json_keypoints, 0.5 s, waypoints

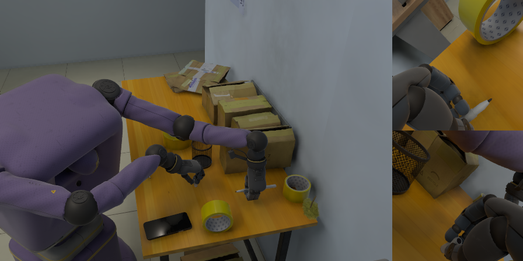R 505 250 72, 13 14 -98, 62 76 19, 0, tips 17 29 105, 26 45 106, 7 45 106. L 683 322 42, -27 24 -93, -65 67 36, 3, tips 15 -19 107, 26 -37 97, 7 -37 97. Camera 1017 -539 940, -44 69 -57, 85 53 -1
{"right": {"points": [488.9, 234.0, 190.0, 498.6, 242.5, 70.2, 511.3, 258.0, 74.1], "thumb": [16.9, 29.0, 105.2], "index": [26.3, 45.0, 105.6], "middle": [7.2, 45.1, 105.6]}, "left": {"points": [715.2, 292.9, 153.6, 675.8, 329.3, 45.6, 690.4, 314.1, 37.5], "thumb": [15.2, -18.7, 107.1], "index": [26.3, -36.9, 96.8], "middle": [7.2, -36.8, 96.8]}}

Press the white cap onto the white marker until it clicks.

{"right": {"points": [440.9, 175.8, 283.6, 477.5, 199.7, 171.4, 485.3, 216.3, 179.3], "thumb": [18.9, 48.6, 97.6], "index": [26.3, 32.0, 98.6], "middle": [7.2, 39.1, 103.1]}, "left": {"points": [663.2, 278.1, 245.5, 615.7, 282.5, 135.0, 628.7, 267.9, 130.6], "thumb": [17.3, -39.5, 102.1], "index": [26.3, -27.5, 93.8], "middle": [7.2, -26.0, 92.8]}}
